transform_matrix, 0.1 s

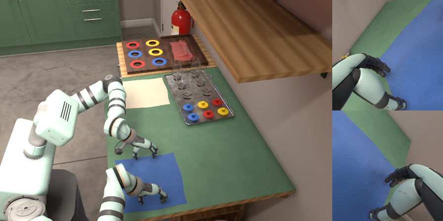R 562 -167 28, 2 0 -100, 100 1 2, 60, tips 13 3 104, 18 75 106, 3 76 105. L 558 40 28, 1 1 -100, -100 -1 -1, 59, tips 13 -3 105, 18 -75 105, 3 -75 105. Base. Camera 528 -736 943, 12 75 -65, 99 -16 0
right matrix: -0.014 1.000 0.015 0.562 1.000 0.014 -0.002 -0.167 -0.002 0.015 -1.000 0.028; gripper: 0.060; thumb: 0.013 0.003 0.104; index: 0.018 0.075 0.106; middle: 0.003 0.076 0.105
left matrix: 0.013 -1.000 0.011 0.558 -1.000 -0.013 0.006 0.040 -0.006 -0.011 -1.000 0.028; gripper: 0.059; thumb: 0.013 -0.003 0.105; index: 0.018 -0.075 0.105; middle: 0.003 -0.075 0.105
base: 0.000 0.000 0.000

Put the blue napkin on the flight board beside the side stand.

right matrix: -0.014 1.000 0.015 0.562 1.000 0.014 -0.001 -0.168 -0.001 0.015 -1.000 0.022; thumb: 0.013 0.004 0.104; index: 0.018 0.076 0.106
left matrix: 0.014 -1.000 0.010 0.558 -1.000 -0.014 0.005 0.039 -0.004 -0.011 -1.000 0.022; gripper: 0.060; index: 0.018 -0.076 0.105
